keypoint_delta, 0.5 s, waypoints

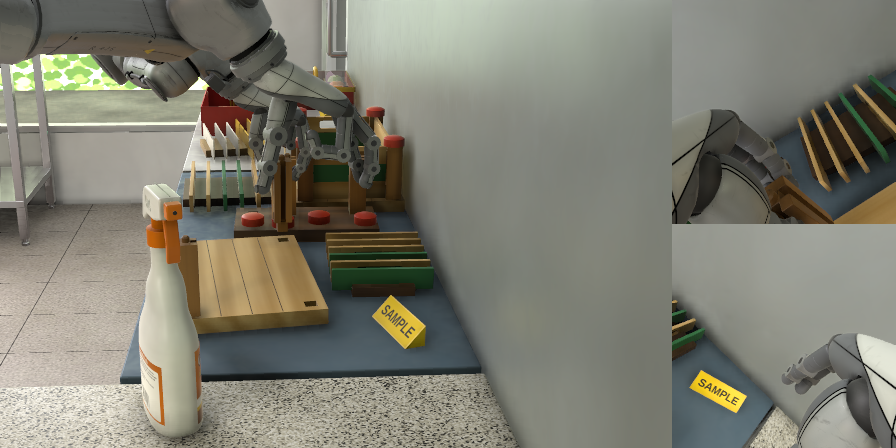R -24 294 1011, 0 100 0, 96 0 28, 104, tips 9 -10 133, 26 112 135, 7 113 135, -11 43 72. L -83 394 1391, 3 100 0, -98 3 -20, 21, tips 16 -33 133, 25 -70 135, 6 -70 134, -11 -47 60. Base. Camera 1336, 0 33 94, 100 -1 0

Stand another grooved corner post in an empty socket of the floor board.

Rt500500500i500500500m500500500r500500500 L500505500517500504488500497t502461482i498521492m500520491r500500500 B500500500
